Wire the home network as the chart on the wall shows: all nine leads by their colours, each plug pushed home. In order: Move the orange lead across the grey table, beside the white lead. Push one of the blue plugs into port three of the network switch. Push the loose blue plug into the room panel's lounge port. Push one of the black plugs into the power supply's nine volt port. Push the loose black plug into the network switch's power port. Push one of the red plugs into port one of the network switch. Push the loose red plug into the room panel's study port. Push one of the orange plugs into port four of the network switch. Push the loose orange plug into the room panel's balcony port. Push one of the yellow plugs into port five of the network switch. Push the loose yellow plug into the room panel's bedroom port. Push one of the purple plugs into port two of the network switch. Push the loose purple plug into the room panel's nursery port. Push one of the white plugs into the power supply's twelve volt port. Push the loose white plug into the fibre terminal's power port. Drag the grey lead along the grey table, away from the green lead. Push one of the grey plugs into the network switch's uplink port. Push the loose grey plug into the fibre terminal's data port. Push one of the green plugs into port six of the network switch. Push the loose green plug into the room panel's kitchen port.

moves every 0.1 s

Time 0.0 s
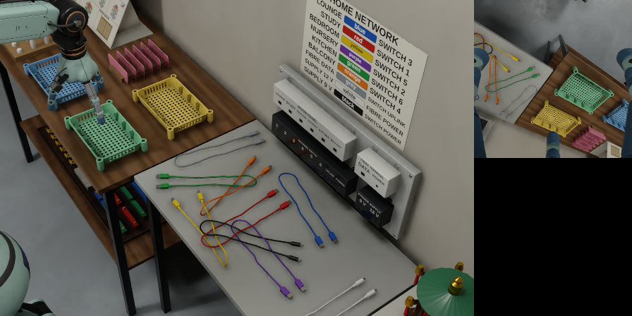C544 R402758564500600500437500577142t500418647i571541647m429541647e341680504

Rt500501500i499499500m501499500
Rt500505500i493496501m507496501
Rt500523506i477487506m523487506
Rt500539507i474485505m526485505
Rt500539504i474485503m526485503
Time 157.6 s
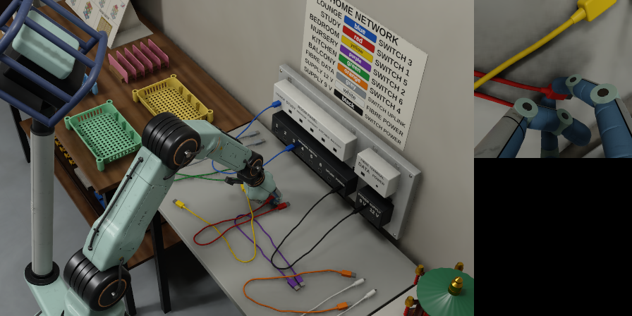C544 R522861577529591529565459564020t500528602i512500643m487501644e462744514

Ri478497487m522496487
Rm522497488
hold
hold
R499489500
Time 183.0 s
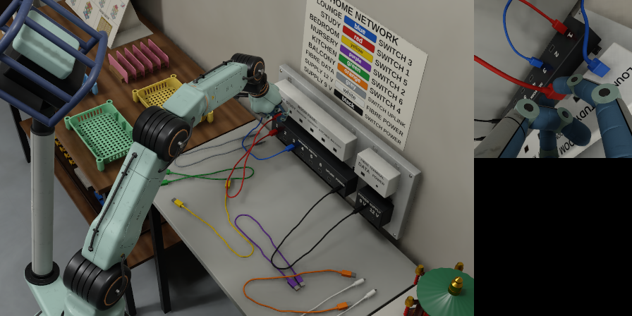C544 R527807610536589529567454558020t500528602i513501644m488498642e456744520

hold
hold
hold
hold
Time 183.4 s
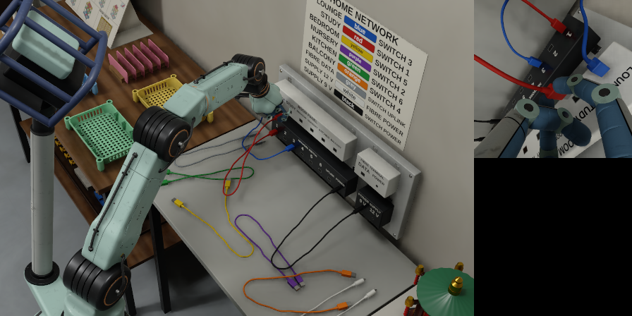C544 R527807610536588529567453558020t500528602i513501644m488498642e456745520

hold
R500500500
hold
hold
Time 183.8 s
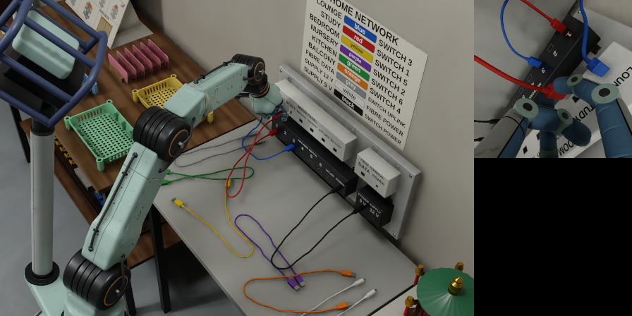C544 R527807610536588529567453558020t500528602i513501644m488498642e456745520

hold
hold
hold
hold
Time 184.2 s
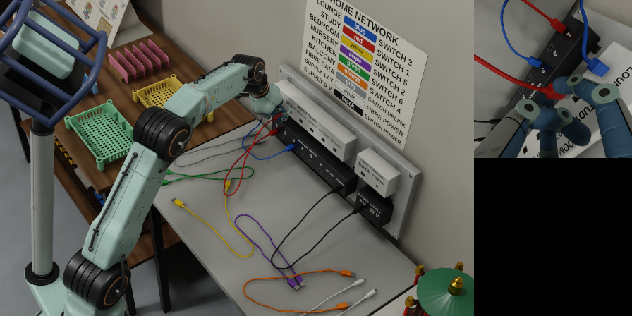C544 R527807610536588529567453558020t500528602i513501644m488498642e456745520

hold
hold
hold
hold
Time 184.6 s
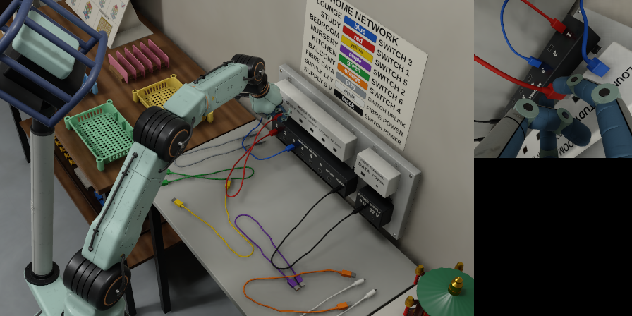C544 R527807610536588529567453558020t500528602i513501644m488498642e456745520

hold
hold
R501500501
R502500502501500499500
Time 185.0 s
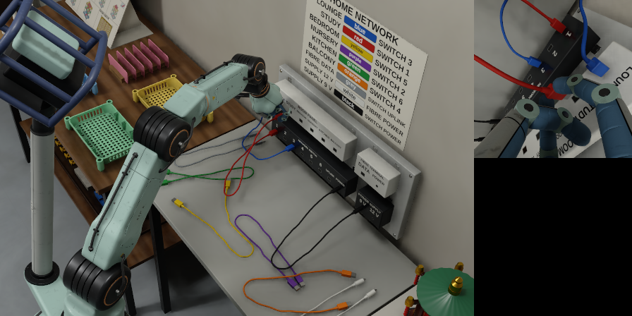C544 R527807610536588529567453558020t500528602i513501644m488498642e456745520

R504499503501500498500
R504499503501500498500
R504500503
R504500503501500499500
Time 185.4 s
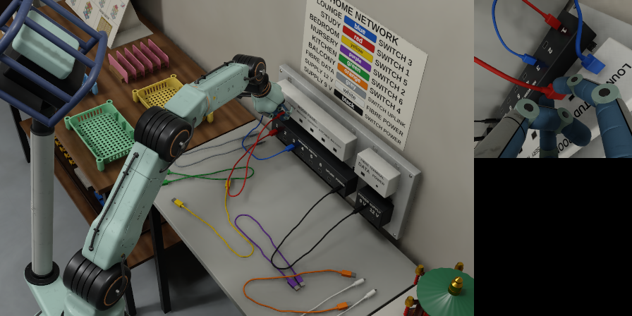C544 R529807611539587530566451557020t500528602i513501644m488498642e456746521

R504500503
R504500503
R505500503502500498500
R504500503505500494500
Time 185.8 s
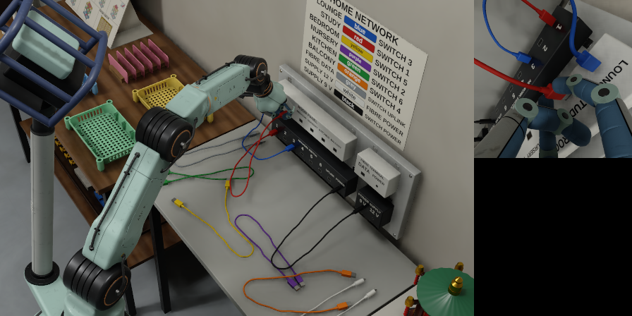C544 R531807613541585533564448556020t500528602i512500643m488497642e457746522

R503499502507500492500
R504500503
R506500504
R507501505
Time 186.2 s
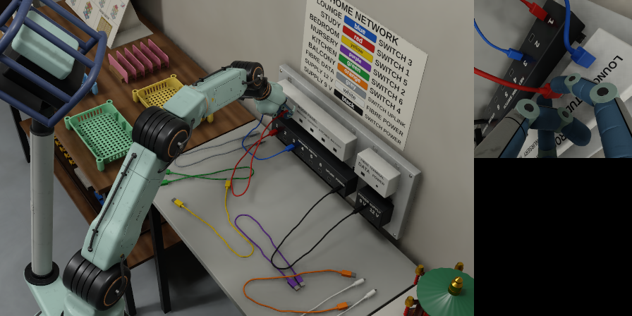C544 R532806614546581537561441553020t500528602i512498643m488495641e456744520

R506501504
R506501505
R507501505
R508501505
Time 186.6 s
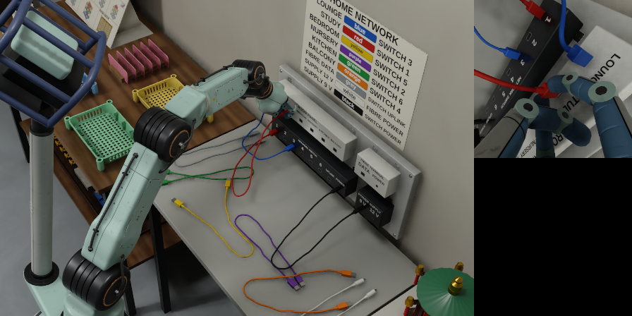C544 R533806614546581537561442553022t500528602i512495641m488492640e457746521

R509502506
R509502507
R509502507
R508502505
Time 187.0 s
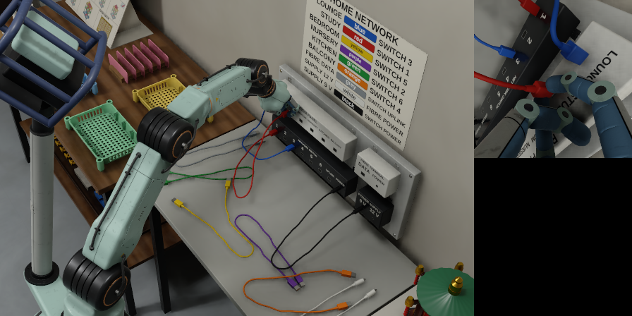C544 R535806616546581537561442553022t500528602i512493640m487492640e458747522

hold
R507503504
R506503504
hold
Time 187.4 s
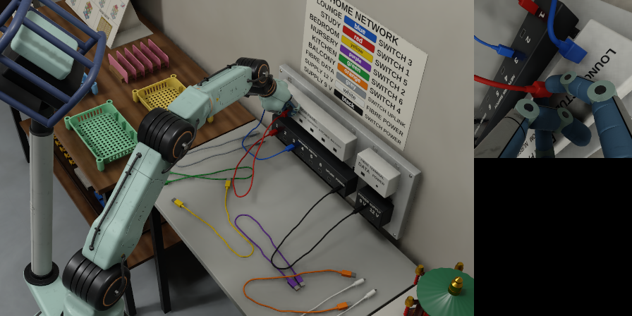C544 R535806616546581537561441553022t500528602i512493640m487492640e458748523

hold
hold
R501503500
R497503497
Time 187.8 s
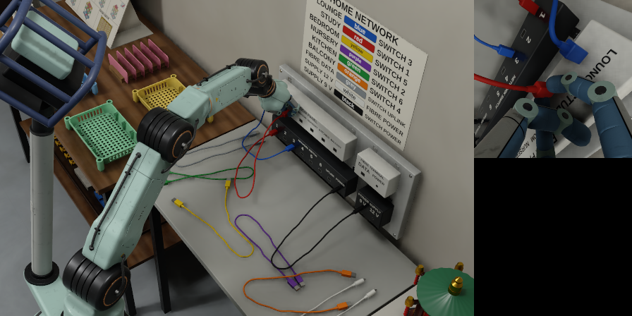C544 R535806616546581537561441553021t500528602i512495641m487494641e458747522

R497503498i477502489
Ri477499488m522502490
R500501500
hold
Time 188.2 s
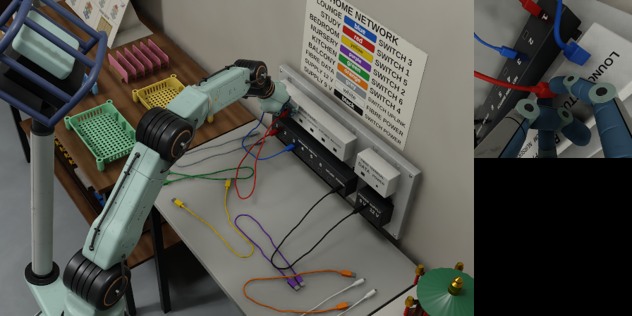C544 R534806615546581537561441553020t500528602i512497642m487496642e457746521

hold
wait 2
Ri496502498m503503498
Ri510506499m490506499
Rm490506498
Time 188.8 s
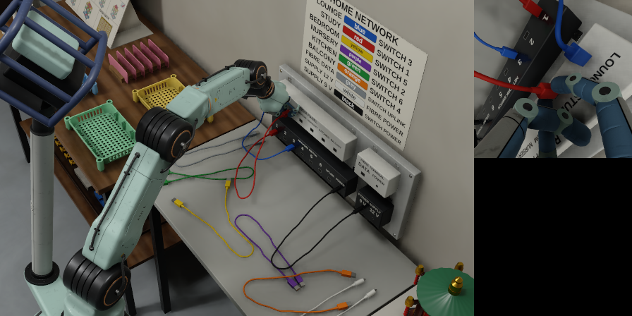C544 R534807615546581537561441553024t500528602i515500641m484499641e457746521

Ri511506498m490506498
Ri510505501m489507498
Ri504502501m487510500
Ri500500503m488511504
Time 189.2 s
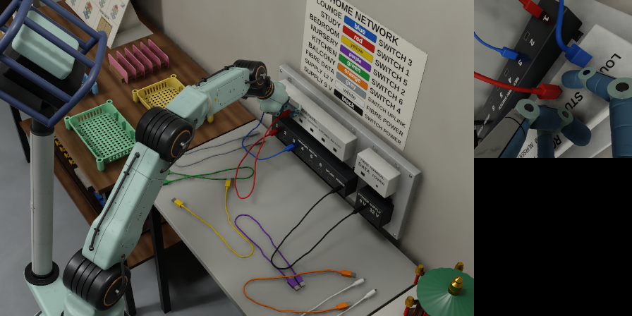C544 R534807615546581537561441553036t500528602i525505641m476501637e457746521

Ri498499502m492511507
Ri498499501m503508506
Rm512506504
Rm517506503
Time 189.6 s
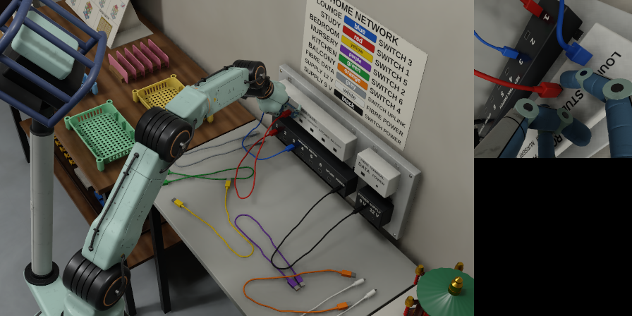C544 R534806615546581536561441552034t500528602i523504643m476502642e457746521

Rm518506503
R501501502m515505501
R495503498501501500500m506505500
R488505495502503499500m495505498
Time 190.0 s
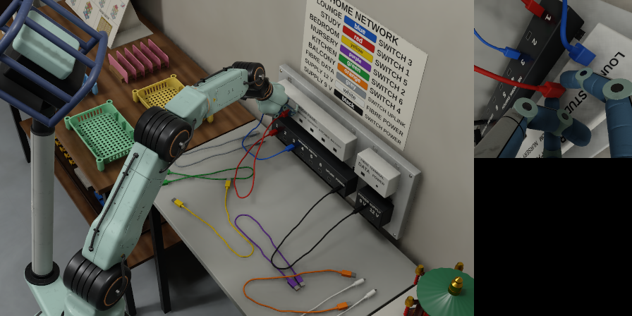C544 R533807614547580536562440551028t500528602i523504643m488507645e456745520

R484504494502504499500m486499498
R485503493502504500500m481491496
R492502495m481491495
Ri497502502m499500501
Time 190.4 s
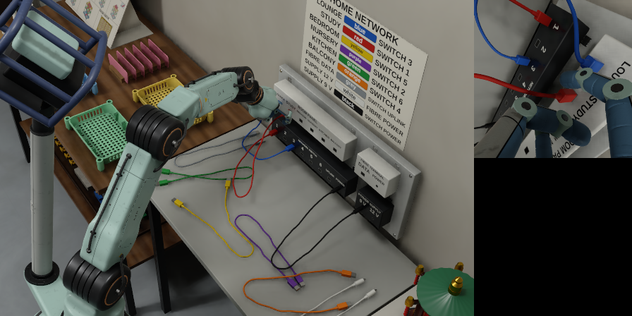C544 R528808611549579536564439547039t500528602i523504643m468498640e453741517

R500500500500500500500i495504502m509507504
Ri495504503m515508505
Ri496503502m510506504
Rm506503502
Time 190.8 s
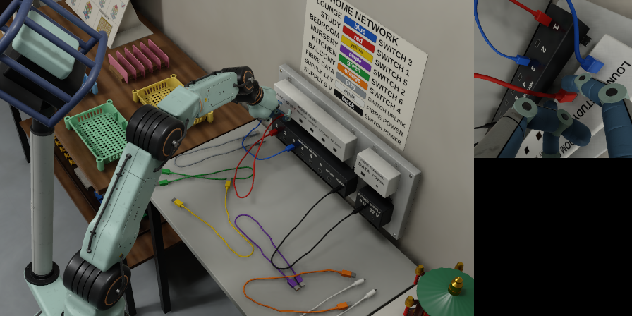C544 R528808611549579536564439547030t500528602i518509647m481508646e453741517

R500500499500501500500
R500500497500502499500
hold
R500499499
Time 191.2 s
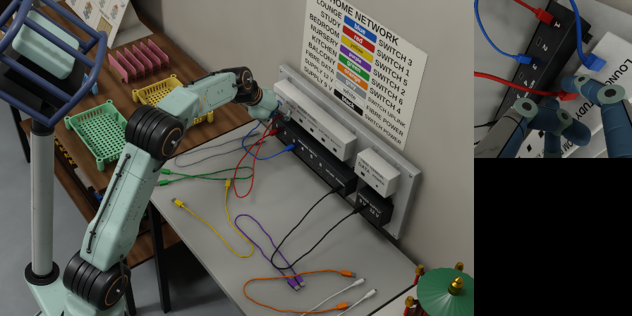C544 R528808611551579535564438545029t500528602i517509647m483509646e452741517

hold
hold
Ri491496500m509496500
Ri487493498m513493498
Ri488494497
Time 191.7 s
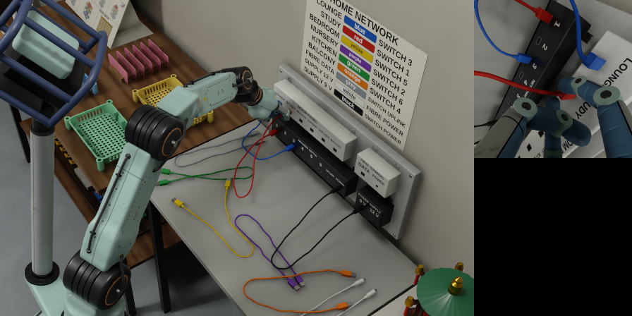C544 R528808611551579535564438545021t500528602i512506647m488506647e452741517

Ri490495496
Ri485493493m513494494
Ri485493492m513495494
Ri486494493
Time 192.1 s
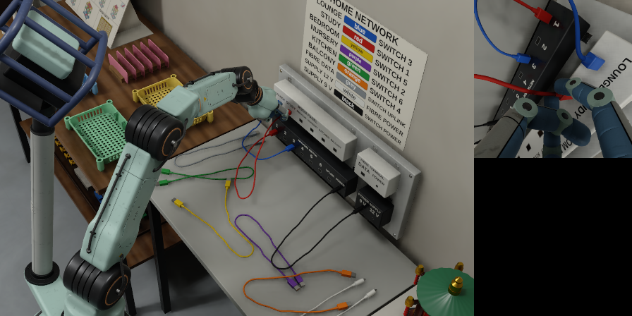C544 R528808611551578536564438545017t500528602i510504647m490504647e452741517

Rm512497494
hold
hold
hold
